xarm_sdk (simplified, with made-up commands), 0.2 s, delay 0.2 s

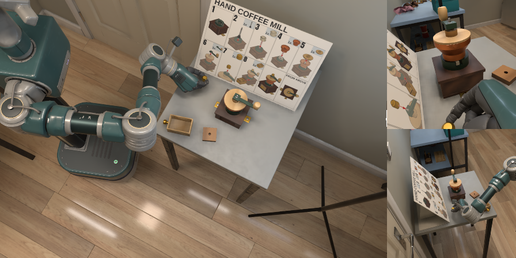R 548 144 52, 54 42 -73, 62 -78 0, 5, tips 15 33 124, 15 62 125, 7 44 66, -10 40 59, -21 40 53. Base. Camera 612 -424 1283, -6 28 -96, 99 15 -2
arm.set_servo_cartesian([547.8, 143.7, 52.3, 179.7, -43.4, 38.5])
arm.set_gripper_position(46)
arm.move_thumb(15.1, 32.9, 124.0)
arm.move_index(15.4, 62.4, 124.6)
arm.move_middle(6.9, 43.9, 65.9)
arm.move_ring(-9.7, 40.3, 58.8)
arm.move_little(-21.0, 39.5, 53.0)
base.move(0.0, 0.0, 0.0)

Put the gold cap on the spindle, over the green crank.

arm.set_servo_cartesian([588.6, 109.5, 122.0, 179.6, -43.7, 34.8])
arm.set_gripper_position(0)
arm.move_thumb(16.4, 45.6, 119.7)
arm.move_index(17.5, 50.3, 120.5)
arm.move_middle(6.9, 43.9, 62.9)
arm.move_ring(-9.8, 41.2, 57.4)
arm.move_little(-21.1, 40.5, 52.0)
base.move(0.0, -0.1, 0.0)
